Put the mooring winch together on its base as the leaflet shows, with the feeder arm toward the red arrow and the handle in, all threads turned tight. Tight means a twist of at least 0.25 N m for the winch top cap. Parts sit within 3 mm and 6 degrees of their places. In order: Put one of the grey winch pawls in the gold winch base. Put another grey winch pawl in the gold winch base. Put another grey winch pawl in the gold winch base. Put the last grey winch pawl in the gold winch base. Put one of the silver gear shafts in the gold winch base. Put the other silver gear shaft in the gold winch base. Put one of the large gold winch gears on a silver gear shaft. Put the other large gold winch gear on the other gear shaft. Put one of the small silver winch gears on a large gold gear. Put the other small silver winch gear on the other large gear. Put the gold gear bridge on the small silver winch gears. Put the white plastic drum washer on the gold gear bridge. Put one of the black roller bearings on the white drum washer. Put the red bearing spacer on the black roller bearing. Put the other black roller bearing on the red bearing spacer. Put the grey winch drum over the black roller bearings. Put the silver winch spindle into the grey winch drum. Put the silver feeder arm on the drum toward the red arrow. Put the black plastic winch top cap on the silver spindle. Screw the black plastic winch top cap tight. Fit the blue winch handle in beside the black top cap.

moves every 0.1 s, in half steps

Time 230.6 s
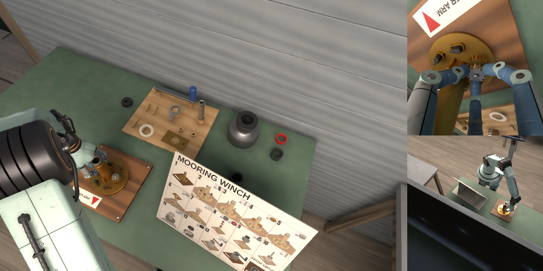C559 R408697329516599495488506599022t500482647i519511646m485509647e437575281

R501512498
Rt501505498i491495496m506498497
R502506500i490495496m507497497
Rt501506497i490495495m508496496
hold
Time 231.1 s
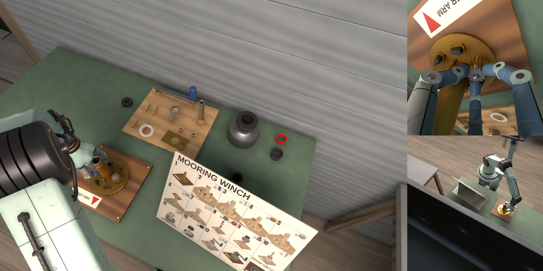C559 R408697329518598494489508599022t500483646i518511646m485509647e436577281

Ri491495496
hold
hold
R504504501
hold
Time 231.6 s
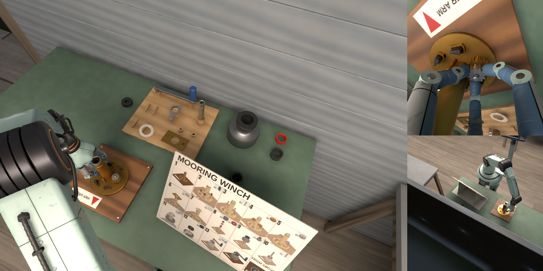C559 R408697329518598494489508599022t500483646i518511646m485509647e436577281

hold
Rt500505498i492495496m507497497
Rt500502500i496498499m503499499
Rt500499500i501500500m499500500
Rt500497500i502501500m498501500
Rt500496500i504502500m496502500
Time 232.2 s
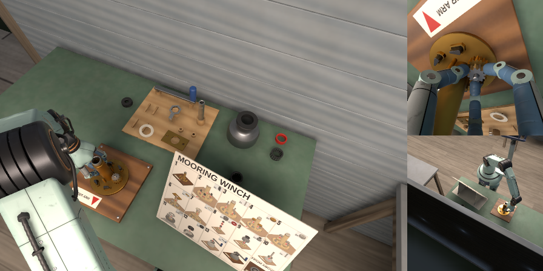C559 R408697329518598494489508599025t500481647i520511646m484509647e436577281

Rt500496500i504502500m496502500
Rt500496500i502501500m495503500
Rt500497500i499500500
Ri499499500
R498490500
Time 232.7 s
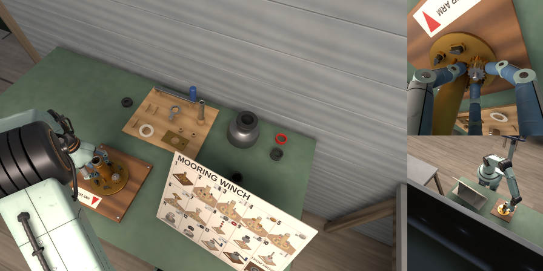C559 R408697329518598494489508599034t500476647i522513646m478512647e436577281

R493468504
R489454505
R484456504
R487472505
R495490503
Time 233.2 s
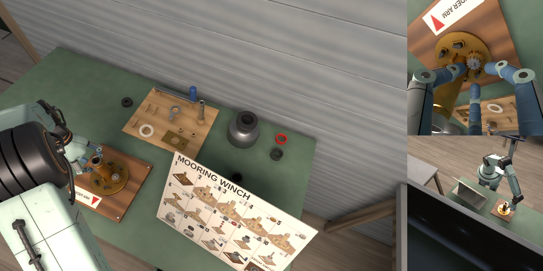C559 R405688330517598495489507599034t500476647i522512646m478513647e437573279

hold
hold
hold
Rt500495501i504503502m496502501
Rt500479505i517510505m483510504
Rt500462504i535520504m465520504
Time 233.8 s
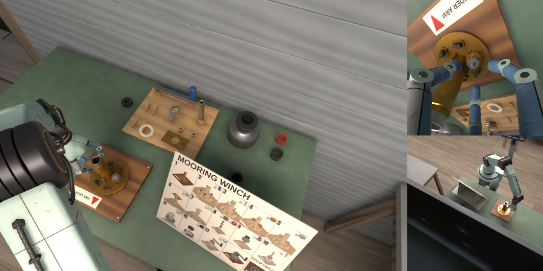C559 R405688330517598495489507599056t500463650i531518650m469518650e437573279

Rt500454500i543525499m458525499
Rt500463496i534520496m466520496
Rt500478495
Rt500490497i508505497
hold
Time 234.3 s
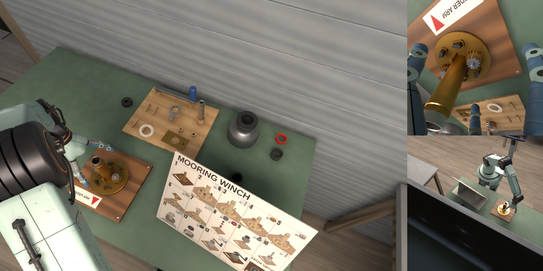C559 R405688330517598495489507599142t500419647i570541647m430541647e437573279

hold
R494500526502502500500t500502500i498499499m501499499
R486500555502506501500t500513500i490494500m510494500
R486500579503512503500i490494500
R491500593503514503500t500510499i490494499m509495499
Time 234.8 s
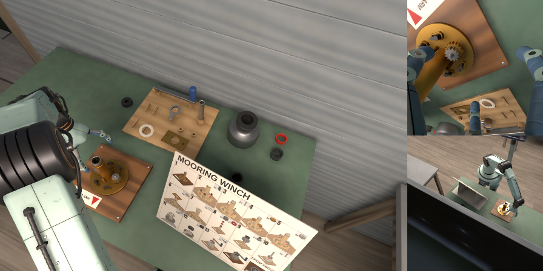C559 R402688344515599495495506600126t500430647i561536647m439535647e435580283

R506500595503514503500t500506499i491495499m508495499
R523500597505516505500t500506500i490494500m509495500
R543500588505516505500t500506500i489494500m510494500
R558502581505516505500t500506500i489494500m510494500
R572500569505516503500t500507500i490494500m510494500
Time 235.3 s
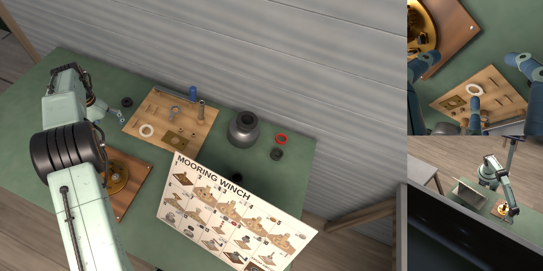C559 R413688368510599496510503599098t500439646i547527646m452528647e440596295

R580500559505516503500t500508500i490494499m510494500
R588500549505514503500t500508500i490494495m510494497
R592502540503514503500t500509500i490494492m510494493
R595504535503514503500t500509500i488493487m510494489
R595508529503514503500t500509499i489494490m511494488
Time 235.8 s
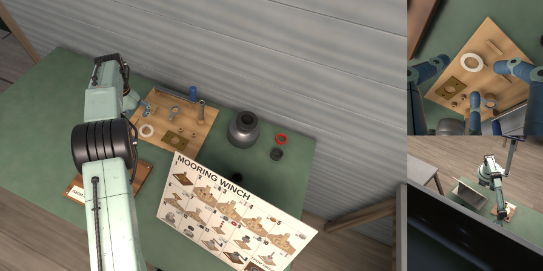C559 R438689380507600497524501597064t500452647i530517636m468518638e453600301

R597512520503516503500t500512493i490494494m510494492
R599516512503516503500t500512490i491495498m510494496
R599522501503516503500t500513488i495497500m509495499
R597528492503516503500t500511492i496497500m505497500
R590532481503516503500t500509496i497498500m504498500
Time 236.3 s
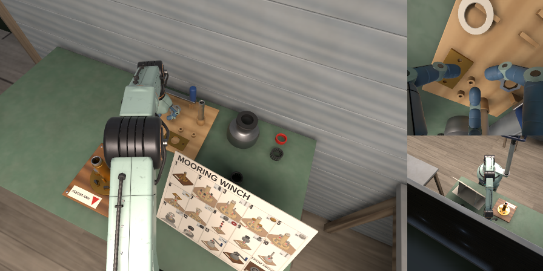C559 R464695381502600499538500592034t500471633i520511633m480511633e468597302

R584534472503514503500t500506499
R565530472501512504500t500505500
R548522476500510502500t500505500
R525514486
hold
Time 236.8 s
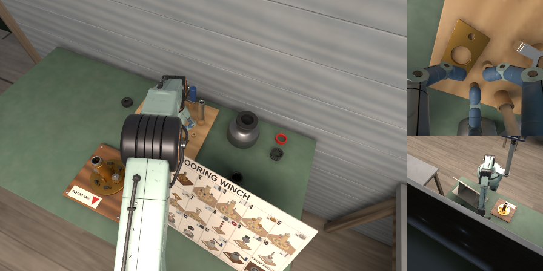C559 R478701375500600500546500589026t500478633i518510633m482510633e477592300

R500500500500500500500
hold
R498504500
R496528501494500499500
R495552503489502498500
R497558503489502498500
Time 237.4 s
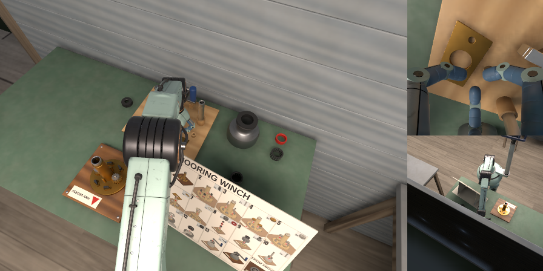C559 R477707375501600496547503588026t500479633i518510633m482510633e476599303

R498546500
R500526498
R500508500
hold
hold
Rt500505499i496498500m504497500
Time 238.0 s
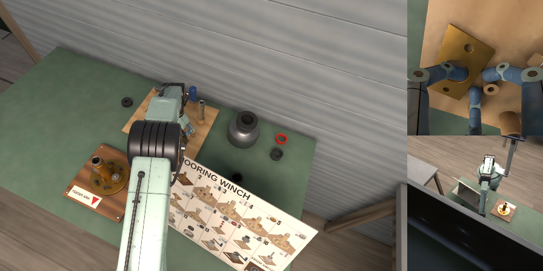C559 R477713375501600494547505588026t500479633i518510632m482510633e476604305

hold
Rm504497500
Rt500504500i496498500m505498500
Rt500499500i496498500m505498500
Ri496498500m505498500
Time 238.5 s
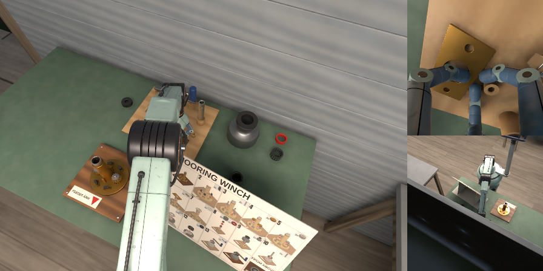C559 R477713375501600494547505588014t500484633i513507632m488507633e476604305

Ri496498500m505497500
Ri496497500m505497499
Ri496497500m505497499
Ri496497500m505496499
Ri498499500
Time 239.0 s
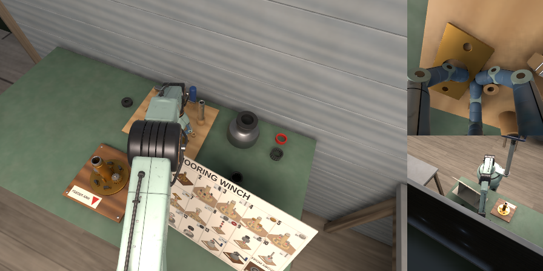C559 R477713375501600494547505588008t500481633i508504633m494504633e476604305

Rt500505497i495497495m505496495
R498498499t500505498i496498496m504497496
R498488499502500500500t500505498i495497496m505496495
R500476498506498501500m504496496
R504470499509498502500t500505498i495497497m505496496
R509472504508496500500t500506497i494497496m506496495
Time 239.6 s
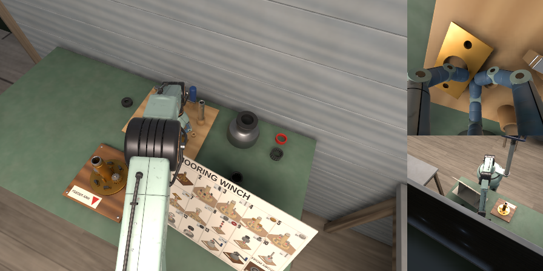C559 R477709375500600498546502589006t500482633i507504632m494504632e476599303

R523480517504492501500t500507496i493496496m507496495
R535492527500490500500t500508495i493496495m508495494
R535498527500490500500t500509494i492496495
R528500524500492500500i492496494m509495493
R517502521t500510494i491495494m510494493
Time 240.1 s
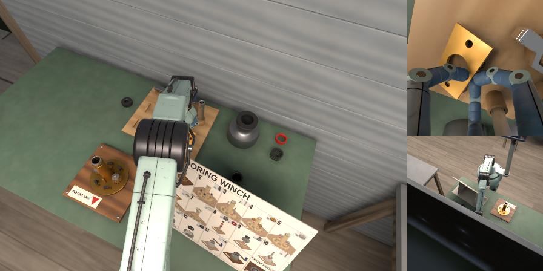C559 R484707381500600500539500592005t500482634i506503632m495503632e480603304

R510508518t500511493i490495493m510494492
R508510517i490494492m511493491
R508514515t500512492i489494491
R504510509i488494491m512492490
Rt500511493i488496491m513490489
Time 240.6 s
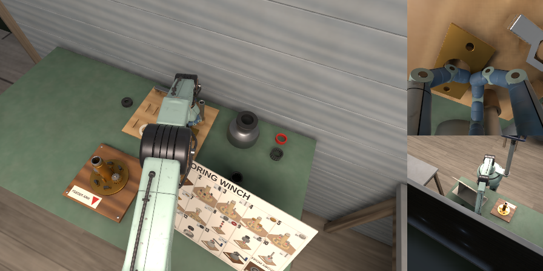C559 R486709384500600499539501592002t500485632i504498629m497507632e481610306

Rt500511494i489498493m512488489
Rt500511493i489498492m512487487
R500502500i489497492m513489487
Rt500507495i495500495m506491491
Rt500499499i506507501m493497498
Rt500494501i514511503m484502500
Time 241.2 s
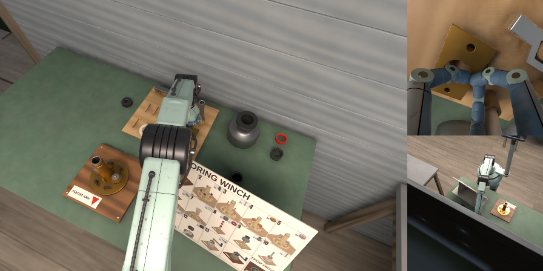C559 R486709384500600500539500592003t500486631i505500628m495508632e481609306

Rt500493502i515512504m484503501
Rt500494501m488504501
Ri508506503m495502501
hold
Ri501501501
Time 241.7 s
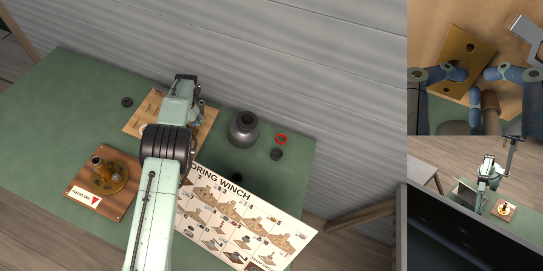C559 R486709384500600500539500592028t500478632i519511633m482510633e481610306

hold
hold
R500470502
R500438500
R500412498
R500402498
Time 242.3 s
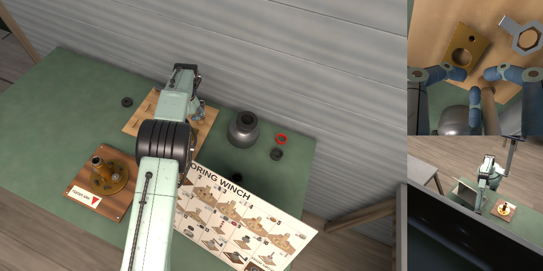C559 R486694385500600500539500592027t500479632i519511633m482510633e481602304

R500394500
R500400500
R500416500
R500436498
R500466500
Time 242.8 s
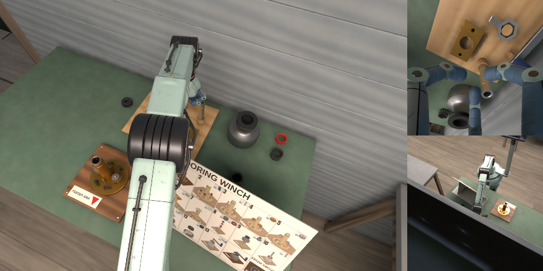C559 R486672385500600500539500592027t500479632i519511633m482510633e480592300

hold
hold
hold
Rt500500501
Rt500493507i506503506m494504506
Rt500476514i522513514m478513514
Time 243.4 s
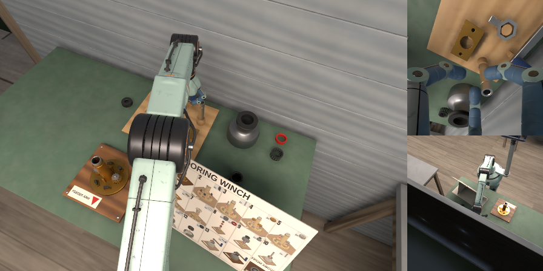C559 R486672385500600500539500592034t500475637i521512636m479512636e480592300

Rt500457515i537522515m462522515
Rt500453508i544526508m455526508
Rt500463501i531518501m469518501
Rt500479497i519510497m481511497
hold
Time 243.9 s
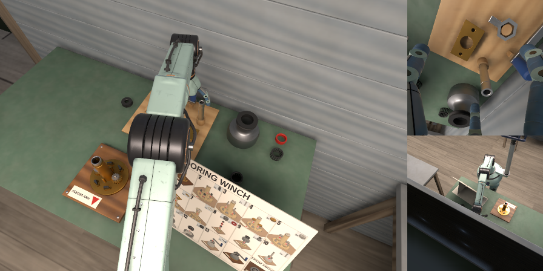C559 R486672385500600500539500592142t500420647i569540647m431540647e480592300

Ri504502499
hold
hold
R503514487500512500500t500506500i495497500m505497500
R504532474500526500500t500513500i489494500m511494500
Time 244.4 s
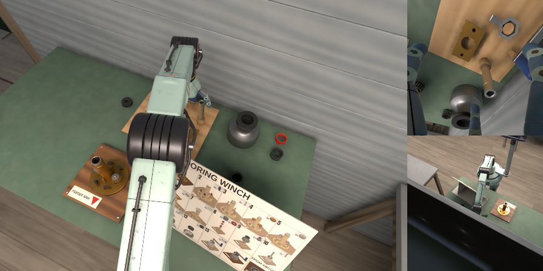C559 R487674383500600499545500590142t500421647i568539647m432539647e481591299

R506552472500536500500t500512500
R505570476500542500500t500510500i491495499m510494500
R504580483500544500500t500506500i491495500m510494500
R505576485502542501500t500505500i490494500m510494500
R504560489502532501500t500504500i490494500m510494500
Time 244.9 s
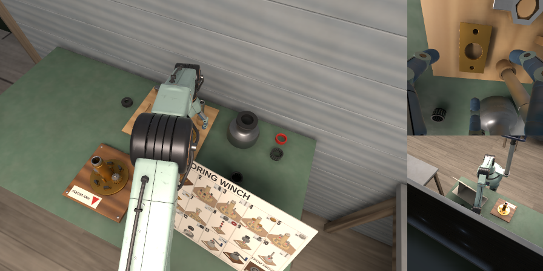C559 R488693377500600500575500566108t500436647i553530647m448530647e482591299

R502546491500524500500t500506500i490494500m510494500
R499526496500512500500t500507500i490494500m510494500
Rt500508500i496498500m504498500
Rt500509500i496498500m504498500
Rt500509500i497498500
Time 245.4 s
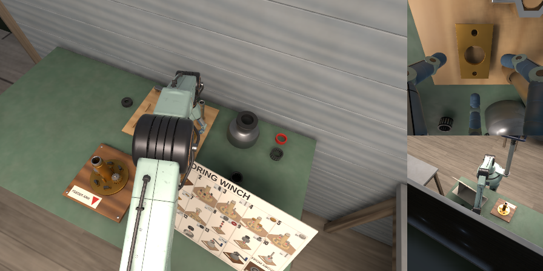C559 R488698376500600500580500560085t500447647i543525647m458524647e482593300

Rt500498500i498499500
Rt500504500i490494499m510494499
R500514500t500504500i499500500m501500500
R500536500t500510499i491495498m508495498
R500548500t500503500i504502500m496502500
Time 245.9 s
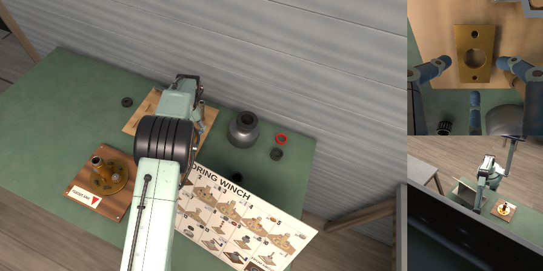C559 R488703376500600500580500560070t500455646i536521646m464521646e482595301

R500546500
R500530500
R500512500t500499500
hold
hold
Rt500505500i496498500m504498500
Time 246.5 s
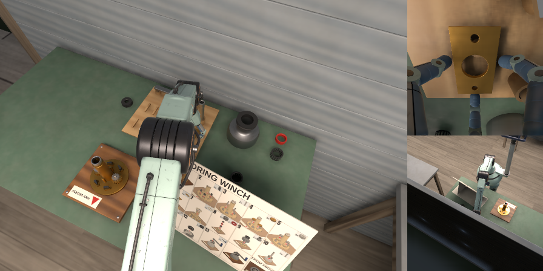C559 R488708376500600500580500560077t500453647i541523646m460523646e482599302

hold
Rt500505500i496498500m504498500
Rt500505500i496498500m504498500
Rt500505500i496498500m504498500
Rt500500499i496498500m500500501
Rt500502500i498498500m502498500
Rt500507498i493496498m507495498
Rt500511498i489493497m513492496
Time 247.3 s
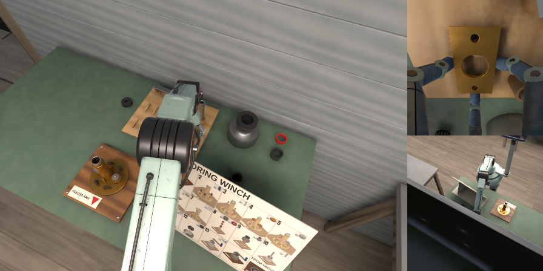C559 R488708376500600500580500560066t500459647i535521647m464521647e482599302

Rt500512497i488492496m514492496
R500498500i488492497m512493497
R500484500m510494498
R500472500i489491497
R500468500m507496498
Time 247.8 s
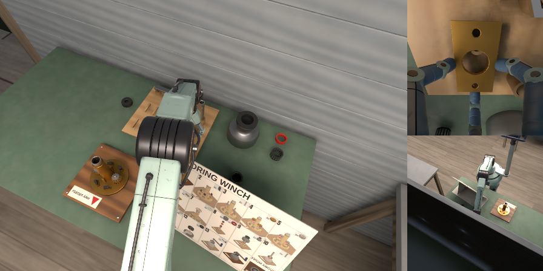C559 R488705376500600500580500560061t500461646i534521646m469518646e482597302

R500472498
R500482500
R500494500i490489497
hold
hold
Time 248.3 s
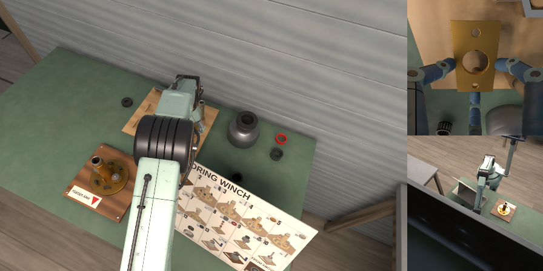C559 R488701376500600500580500560061t500461646i534520646m469518645e482595301

R496474484
R490446467
R485426452500500502500i489488497m506497499
R480418443
R474416440500500502500
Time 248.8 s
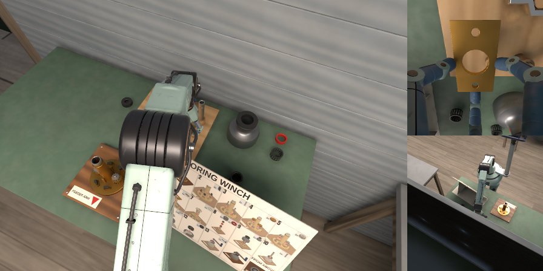C559 R485687367499600501580500560061t500461646i535520646m470518646e481579292

R465418440501498504500
R457424438
R448432436499500502500
R438442439499500502500
R429452441501500504500
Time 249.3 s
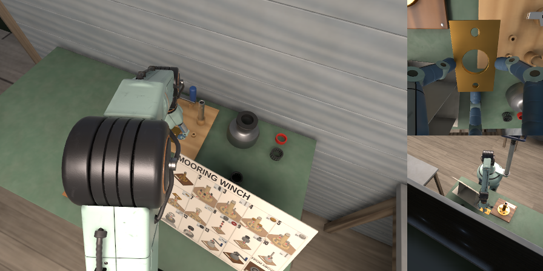C559 R472668350498600502579501561061t500461646i535520647m470518646e476559274

R418464441i489488496m504497499
R413476444499500504500
R408486450
R407494454
R405498455501498504500
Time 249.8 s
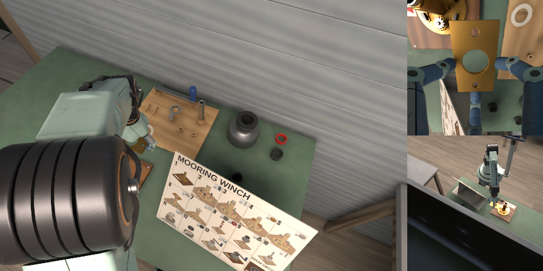C559 R448662336496600503579502561061t500461646i535520647m470518646e468551263

R403500453
R405500455
R412502457499500504500m503497499
R435516468
R463528482
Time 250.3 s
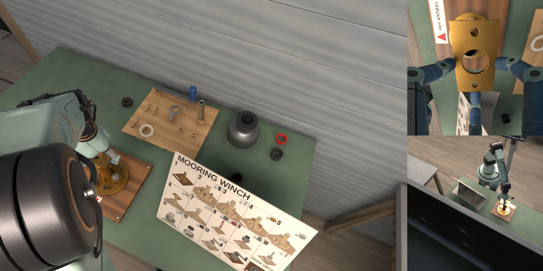C559 R424664324494600504579503562061t500461646i535520647m470518646e460550259

R486522493
hold
R500498500
hold
R500500500
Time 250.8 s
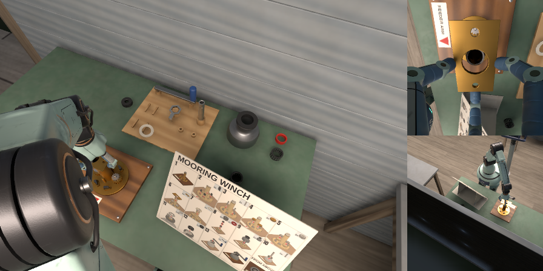C559 R422667323493600503579503562061t500461646i535520647m470518646e459551260

R498512500502502500500
R498524500502504500500
R498526499
R500520498m502497499
R500510500
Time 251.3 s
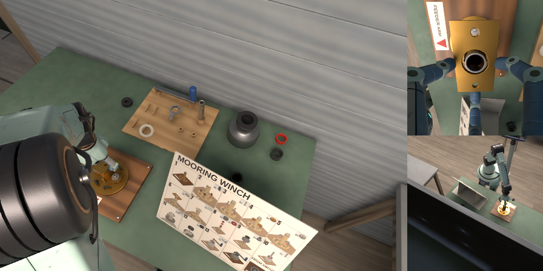C559 R421672323494600504580503560061t500461646i535520647m469518646e457552263

hold
hold
R500504500
R502510500500502502500
R502512500
R500512500
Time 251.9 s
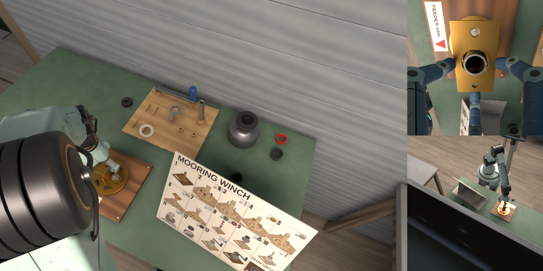C559 R422675323493600504580503560061t500461646i535520647m469518646e457553264

R500512500500500500500
R500516500
R500532500
R500546500
R500554502
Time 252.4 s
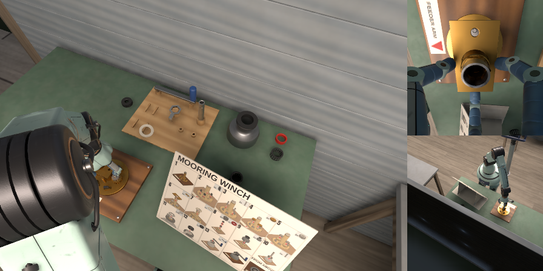C559 R422682323493600504580503560061t500461646i535520646m469518646e455556268

R500556500
R500546500
R500532500
R500522500
R500518500
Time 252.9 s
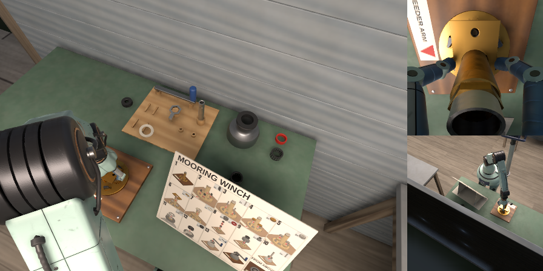C559 R422694323493600504580503560061t500460646i535520646m469518645e452562274

hold
hold
R500498500
hold
hold
R500500502500494500500
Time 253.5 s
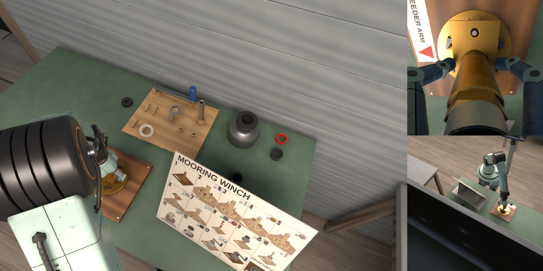C559 R422695323493600504580503560061t500460646i535520646m469518645e452563275

R500500502500488500500
R500498502500490500500
hold
R500500498500508500500
R499500496500518500500
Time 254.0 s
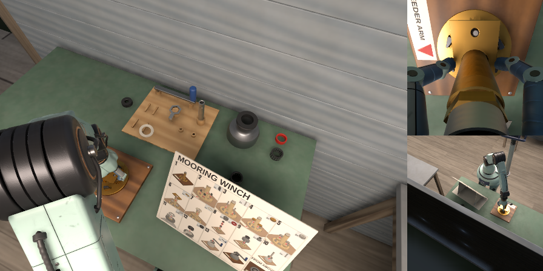C559 R422695323493600504579503561061t500460646i535520646m469518645e452563275

R499498496500518500500
R500498498500514500500
hold
R500500500500500502500
R500500502500492502500
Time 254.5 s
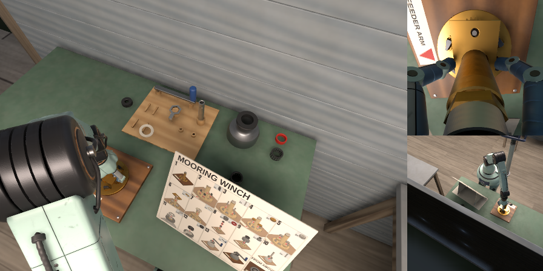C559 R422695323493600504583503556061t500460646i535520646m469518645e452563275

R500498502500488500500
R500498502500492500500
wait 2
R500500500t500508498i491491497m502499500
Rt500503499i497497499m501500500
Rt500499500i501500500m499501500
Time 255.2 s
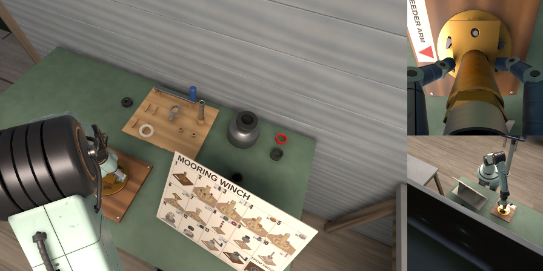C559 R422695323493600504580503560062t500459646i535520646m469518646e452563275

Rt500497500i503501500m497501500
Rt500495500i505502500m495502500
Rt500494500i505503500m492505500
Rt500496500
Rm495503501
